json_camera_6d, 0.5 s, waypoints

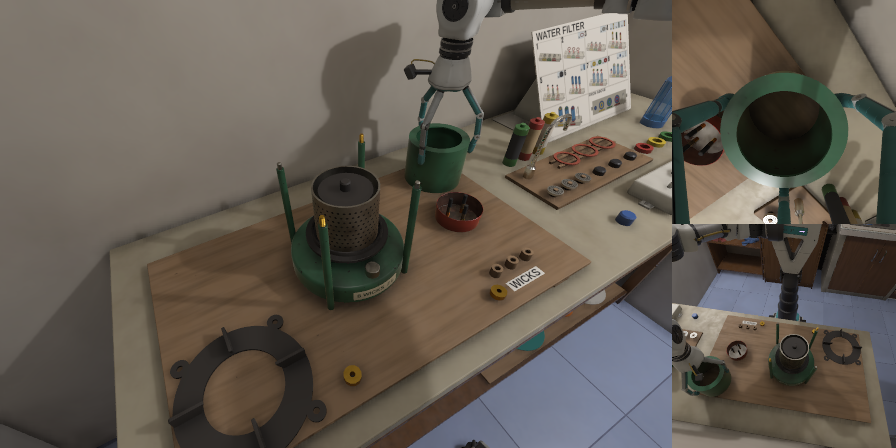R 241 -185 788, 4 72 69, 65 -54 53, 131, tips 0 -71 199, 62 36 199, -63 37 200. Camera 1322, -5 -72 -69
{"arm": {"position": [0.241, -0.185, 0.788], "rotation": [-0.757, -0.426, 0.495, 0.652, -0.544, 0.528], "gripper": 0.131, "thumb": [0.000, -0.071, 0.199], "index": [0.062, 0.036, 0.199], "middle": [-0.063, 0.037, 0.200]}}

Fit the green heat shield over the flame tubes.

{"arm": {"position": [0.218, -0.222, 0.721], "rotation": [-0.756, -0.424, 0.498, 0.653, -0.540, 0.532], "gripper": 0.116, "thumb": [0.000, -0.055, 0.200], "index": [0.039, 0.023, 0.200], "middle": [-0.041, 0.024, 0.201]}}
